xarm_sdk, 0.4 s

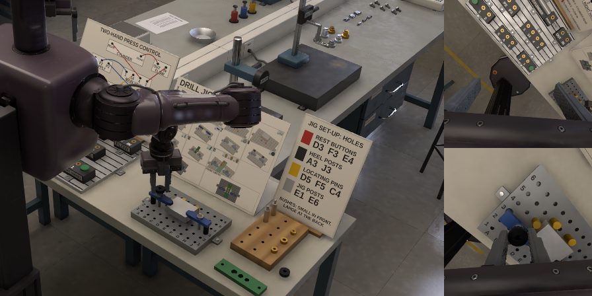R 370 -137 93, 0 0 -100, 72 -69 0, 29. L 367 250 453, 0 0 -100, 64 -77 0, 110. Base. Camera -858 -992 1274, 73 39 -57, 52 -85 8
right.set_servo_cartesian([369.7, -136.7, 92.6, 180.0, 0.2, 46.3])
right.set_gripper_position(223)
left.set_servo_cartesian([367.4, 249.9, 453.3, 180.0, 0.0, 39.8])
left.set_gripper_position(850)
base.move(0.0, 0.0, 0.0)

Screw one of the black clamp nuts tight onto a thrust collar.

right.set_servo_cartesian([369.8, -134.9, 91.0, 179.8, 0.1, -7.0])
right.set_gripper_position(150)
left.set_servo_cartesian([367.4, 249.9, 453.4, 179.9, 0.0, 39.8])
base.move(-0.2, 0.0, 0.0)
